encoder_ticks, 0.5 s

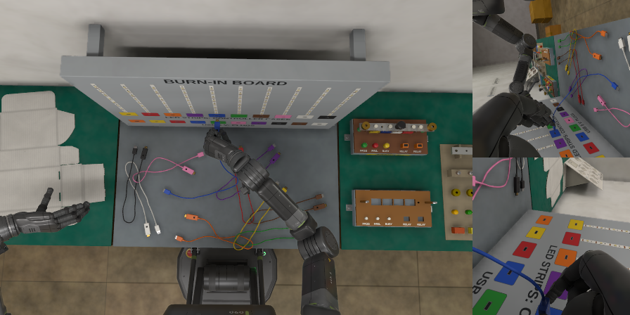R joints 36 13 -42 95 32 -50 -62, 561 26 184, 80 2 -59, -2 100 1, 5, tips 15 33 124, 15 61 125, 7 45 63, -10 43 56, -22 42 51. L joints -36 67 45 97 132 -83 -142, 339 443 277, 73 -34 -59, 42 91 0, 96, tips 15 12 123, 21 -106 124, 4 -106 125, -13 -107 122, -28 -104 102. Torso joints 383. Base. Camera 339 -29 1275, 13 -1 -99, 1 -100 1
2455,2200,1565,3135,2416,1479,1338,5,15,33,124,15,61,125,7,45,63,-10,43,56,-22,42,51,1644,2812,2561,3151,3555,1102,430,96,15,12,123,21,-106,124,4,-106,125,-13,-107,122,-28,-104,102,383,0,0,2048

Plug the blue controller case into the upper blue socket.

2474,2193,1564,3105,2433,1482,1328,0,17,46,120,18,48,121,7,45,63,-10,43,56,-22,42,51,1644,2812,2561,3151,3555,1102,430,96,15,12,123,21,-106,124,4,-106,125,-13,-107,122,-28,-104,102,383,0,0,2048
